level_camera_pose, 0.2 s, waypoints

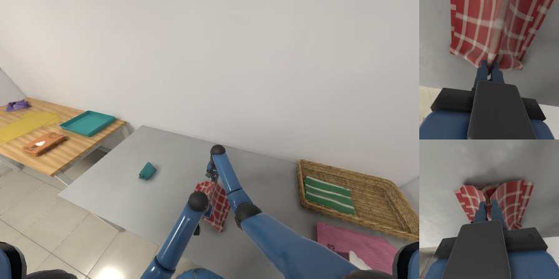R 30 748 469, -5 99 -9, 95 2 -32, 13. L -34 749 273, 3 99 17, 95 2 -32, 12. Base. Head 0 42. Camera 1656, 0 67 74, 100 0 0
R508687367495599491595502468013 L492687318503599517595502468012 B500500500 E500500

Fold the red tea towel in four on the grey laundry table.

R510680368493600496593505464006 L492680320502597524594506465007 E500501
